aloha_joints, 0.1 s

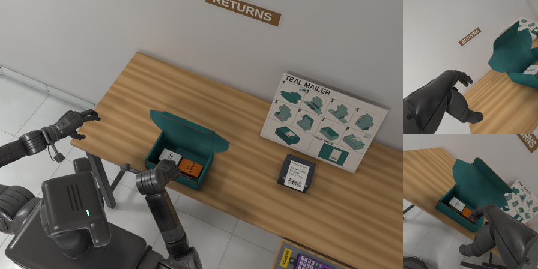R joints 20 1 -43 123 -11 -110 38, 372 -14 970, 0 0 -100, 100 -1 0, 67, tips 15 6 125, 24 88 125, 7 88 125, -10 40 66, -21 39 60. L joints -23 70 2 121 23 -12 41, 434 324 998, 54 -20 -82, -77 29 -57, 75, tips 15 -2 124, 24 -92 126, 6 -92 125, -10 -40 66, -22 -39 60. Torso joints 384. Base. Camera -157 -322 2257, 50 17 -85, 40 -91 5
[-0.397, 1.216, 0.028, 2.108, 0.400, -0.216, 0.714, 0.78, 0.015, -0.002, 0.124, 0.024, -0.092, 0.126, 0.006, -0.092, 0.125, -0.010, -0.040, 0.066, -0.022, -0.039, 0.060, 0.352, 0.012, -0.750, 2.144, -0.199, -1.915, 0.669, 0.70, 0.015, 0.006, 0.125, 0.024, 0.088, 0.125, 0.007, 0.088, 0.125, -0.010, 0.040, 0.066, -0.021, 0.039, 0.060, 0.384, 0.000, 0.000, 0.000]

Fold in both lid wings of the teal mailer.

[-0.345, 1.202, -0.017, 2.103, 0.390, -0.222, 0.705, 0.78, 0.015, -0.003, 0.124, 0.024, -0.092, 0.126, 0.006, -0.090, 0.125, -0.010, -0.040, 0.066, -0.021, -0.039, 0.060, 0.345, 0.047, -0.733, 2.158, -0.181, -1.877, 0.656, 0.69, 0.015, 0.007, 0.125, 0.024, 0.087, 0.125, 0.007, 0.087, 0.125, -0.010, 0.040, 0.066, -0.022, 0.039, 0.059, 0.384, 0.000, 0.000, 0.000]
